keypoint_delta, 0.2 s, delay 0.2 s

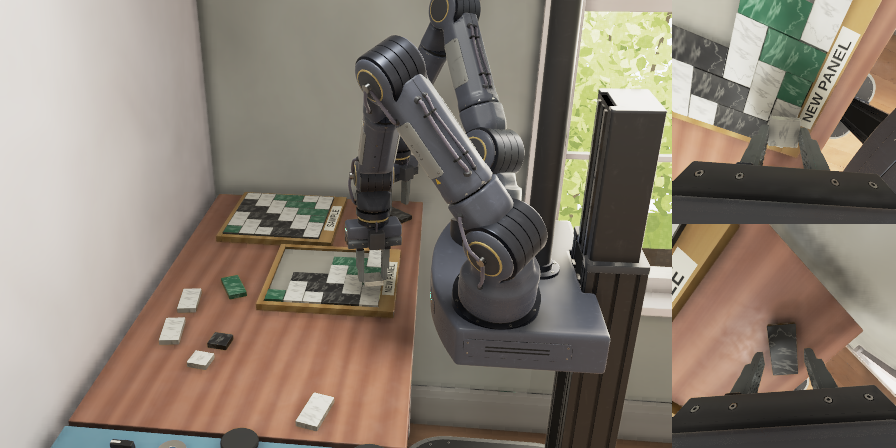R 144 824 1782, 0 100 0, 76 0 65, 52. L 63 797 1368, -1 100 -4, 99 1 15, 38. Base. Camera 864, -1 44 90, 100 2 0

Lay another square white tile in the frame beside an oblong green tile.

R500500500 L490501592474501516520496466 B500500500
